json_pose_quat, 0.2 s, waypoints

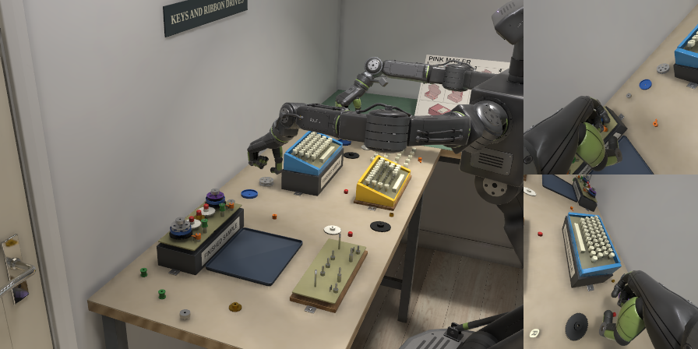R 647 -170 958, 2 0 -100, 49 87 1, 14, tips 18 26 107, 17 68 107, 6 43 74, -10 40 66, -22 39 60. L 518 456 1007, 1 -1 -100, -100 -1 -1, 14, tips 17 -26 106, 17 -67 108, 6 -43 74, -10 -40 66, -21 -39 60. Base. Camera -445 1633 1687, 58 -70 -41, -77 -64 0
{"right": {"position": [0.647, -0.170, 0.958], "rotation": [0.007, 0.255, 0.967, 0.003], "gripper": 0.014, "thumb": [0.018, 0.026, 0.107], "index": [0.017, 0.068, 0.107], "middle": [0.006, 0.043, 0.074], "ring": [-0.010, 0.040, 0.066], "little": [-0.022, 0.039, 0.060]}, "left": {"position": [0.518, 0.456, 1.007], "rotation": [0.001, 0.709, -0.705, 0.006], "gripper": 0.014, "thumb": [0.017, -0.026, 0.106], "index": [0.017, -0.067, 0.108], "middle": [0.006, -0.043, 0.074], "ring": [-0.010, -0.040, 0.066], "little": [-0.021, -0.039, 0.060]}, "base": [0.000, 0.000, 0.000]}

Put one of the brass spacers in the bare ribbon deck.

{"right": {"position": [0.650, -0.173, 0.955], "rotation": [0.005, 0.256, 0.967, 0.003], "index": [0.018, 0.067, 0.108], "ring": [-0.010, 0.040, 0.067], "little": [-0.021, 0.039, 0.060]}, "left": {"position": [0.521, 0.452, 1.006], "rotation": [0.002, 0.709, -0.705, 0.004], "index": [0.017, -0.067, 0.107]}, "base": [0.035, -0.020, 0.086]}
